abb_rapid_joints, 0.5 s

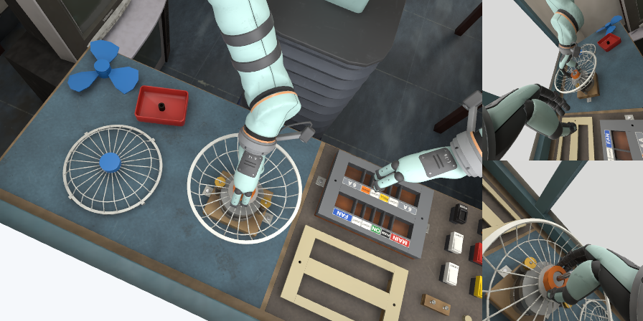R joints 112 18 -132 93 66 -46 139, 514 -16 134, 0 1 -100, 100 1 0, 34, tips 11 14 104, 21 61 105, 5 61 105. L joints 84 84 -89 122 99 -40 15, 434 204 252, 0 0 -100, -61 79 0, 22, tips 12 -22 105, 20 -57 106, 5 -57 105. Torso joints 297. Base. Camera 714 -15 756, -38 -5 -93, -38 92 11
T_ROB_R: MoveAbsJ [112.4,17.7,-132.0,93.0,66.0,-46.3,139.2], vmax, fine, tool0;
T_ROB_R: g_MoveTo 34.1;
T_ROB_R: Set_thumb [10.5,14.0,104.4];
T_ROB_R: Set_index [20.8,60.7,105.3];
T_ROB_R: Set_middle [5.5,60.7,105.4];
T_ROB_L: MoveAbsJ [83.7,83.6,-88.6,122.0,98.9,-39.6,15.3], vmax, fine, tool0;
T_ROB_L: g_MoveTo 22.0;
T_ROB_L: Set_thumb [12.4,-22.3,104.7];
T_ROB_L: Set_index [20.1,-56.8,105.7];
T_ROB_L: Set_middle [5.0,-57.2,105.4];
Set_torso [296.9];
Set_base [0.0,0.0,0.0];

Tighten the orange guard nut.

T_ROB_R: MoveAbsJ [105.6,7.1,-121.8,70.1,115.7,-87.1,166.1], vmax, fine, tool0;
T_ROB_R: g_MoveTo 19.4;
T_ROB_R: Set_thumb [18.1,47.5,93.3];
T_ROB_R: Set_index [18.7,46.7,101.4];
T_ROB_R: Set_middle [4.7,43.7,98.4];
T_ROB_L: MoveAbsJ [83.6,83.6,-88.6,122.0,98.7,-39.5,15.3], vmax, fine, tool0;
T_ROB_L: g_MoveTo 22.2;
T_ROB_L: Set_thumb [12.4,-22.2,104.7];
T_ROB_L: Set_index [20.1,-56.7,105.7];
T_ROB_L: Set_middle [5.1,-57.1,105.4];
Set_base [-0.1,0.0,0.0];
